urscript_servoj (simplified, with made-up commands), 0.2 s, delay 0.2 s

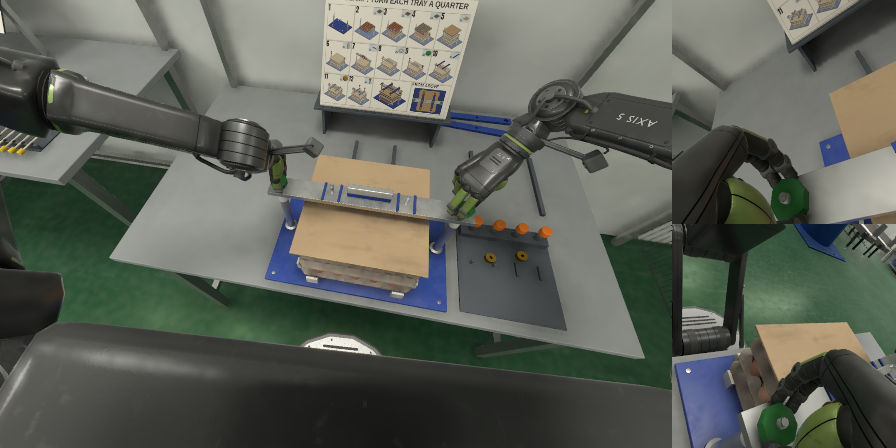R joints 95 49 -113 83 -46 78 76, 434 -241 944, -1 0 -100, -59 81 0, 31, tips 15 24 124, 24 69 125, 6 70 125, -10 43 56, -22 42 51. L joints 106 42 -126 121 -132 67 -75, 468 176 944, -2 1 -100, -98 -19 1, 30, tips 16 -25 124, 25 -69 125, 6 -70 125, -10 -43 55, -22 -42 51. Torso joints 461. Base. Camera 92 5 1413, 50 5 -86, 10 -99 0
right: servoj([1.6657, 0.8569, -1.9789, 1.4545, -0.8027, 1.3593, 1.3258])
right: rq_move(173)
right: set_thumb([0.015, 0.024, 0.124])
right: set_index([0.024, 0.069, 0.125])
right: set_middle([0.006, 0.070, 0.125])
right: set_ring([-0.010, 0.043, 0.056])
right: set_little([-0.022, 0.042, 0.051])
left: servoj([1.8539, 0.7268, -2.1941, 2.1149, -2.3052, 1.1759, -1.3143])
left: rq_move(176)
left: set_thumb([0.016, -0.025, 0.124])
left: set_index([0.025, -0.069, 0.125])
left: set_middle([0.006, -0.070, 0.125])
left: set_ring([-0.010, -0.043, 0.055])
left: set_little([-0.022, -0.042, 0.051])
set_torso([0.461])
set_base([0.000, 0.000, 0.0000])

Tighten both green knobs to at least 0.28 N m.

right: servoj([1.7377, 1.0820, -2.0486, 1.7305, -0.9077, 0.8881, 1.9557])
right: rq_move(213)
right: set_thumb([0.018, 0.044, 0.119])
right: set_index([0.022, 0.058, 0.122])
right: set_middle([0.006, 0.059, 0.121])
right: set_little([-0.021, 0.042, 0.051])
left: servoj([1.9601, 0.8876, -2.3373, 2.0476, -2.1469, 0.5710, -2.1818])
left: rq_move(215)
left: set_thumb([0.013, -0.043, 0.119])
left: set_index([0.023, -0.061, 0.123])
left: set_middle([0.006, -0.061, 0.122])
left: set_little([-0.021, -0.042, 0.051])
set_base([0.000, 0.000, 0.0003])
